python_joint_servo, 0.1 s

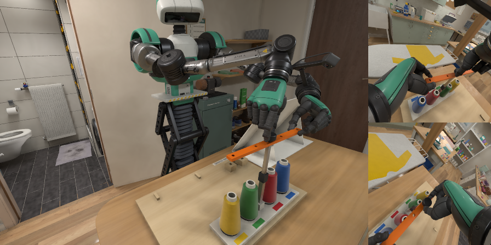R joints 75 5 -59 46 21 -108 99, 626 -149 270, 0 1 -100, 28 -96 -1, 10, tips 15 29 124, 15 64 125, 6 45 63, -10 42 57, -22 41 51. L joints 61 18 -58 54 100 -40 15, 639 -29 253, -16 -80 -58, -98 19 0, 5, tips 16 -33 124, 15 -61 126, 7 -45 63, -10 -43 56, -22 -42 51. Torso joints 428. Base. Camera 842 -545 464, -78 51 -36, 56 83 -5
right.servo_j([1.303, 0.082, -1.031, 0.807, 0.373, -1.884, 1.736])
right.gripper.move(0.010)
right.move_thumb(0.015, 0.029, 0.124)
right.move_index(0.015, 0.064, 0.125)
right.move_middle(0.006, 0.045, 0.063)
right.move_ring(-0.010, 0.042, 0.057)
right.move_little(-0.022, 0.041, 0.051)
left.servo_j([1.072, 0.320, -1.021, 0.950, 1.741, -0.695, 0.268])
left.gripper.move(0.005)
left.move_thumb(0.016, -0.033, 0.124)
left.move_index(0.015, -0.061, 0.126)
left.move_middle(0.007, -0.045, 0.063)
left.move_ring(-0.010, -0.043, 0.056)
left.move_little(-0.022, -0.042, 0.051)
torso.move(0.428)
base.move(0.000, 0.000, 0.000)

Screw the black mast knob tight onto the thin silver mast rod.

right.servo_j([1.313, 0.060, -1.030, 0.766, 0.369, -1.894, 1.753])
right.gripper.move(0.000)
right.move_thumb(0.020, 0.060, 0.111)
right.move_index(0.021, 0.034, 0.111)
right.move_ring(-0.010, 0.042, 0.056)
right.move_little(-0.021, 0.041, 0.051)
left.servo_j([1.072, 0.318, -1.021, 0.950, 1.742, -0.696, 0.267])
left.gripper.move(0.000)
left.move_thumb(0.017, -0.052, 0.118)
left.move_index(0.018, -0.044, 0.120)
left.move_ring(-0.010, -0.043, 0.055)
